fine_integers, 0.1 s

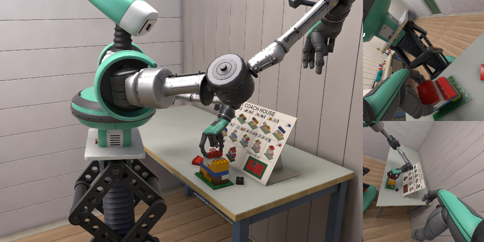R 524 -308 1286, 0 1 -100, 27 96 1, 77, tips 15 1 124, 24 93 125, 6 92 125, -10 40 66, -22 39 59. L 367 105 886, 4 -17 -98, 97 25 0, 58, tips 15 -11 124, 23 -83 126, 6 -83 125, -10 -43 56, -22 -42 51. Base. Camera -20 -1161 1426, 19 94 -30, 98 -20 -1
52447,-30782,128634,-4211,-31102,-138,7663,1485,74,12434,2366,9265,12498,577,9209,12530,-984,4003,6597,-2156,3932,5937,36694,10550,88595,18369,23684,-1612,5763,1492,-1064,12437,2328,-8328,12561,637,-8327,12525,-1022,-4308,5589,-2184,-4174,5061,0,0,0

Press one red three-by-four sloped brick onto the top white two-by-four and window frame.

52435,-30775,128647,-4208,-31103,-135,7698,1491,83,12436,2365,9358,12495,574,9196,12528,-987,4016,6565,-2095,3959,5857,36721,10551,88366,18349,23696,-1613,4298,1657,-4166,11842,2213,-6726,12410,591,-6768,12214,-1037,-4335,5579,-2108,-4092,5128,-21,3,-3
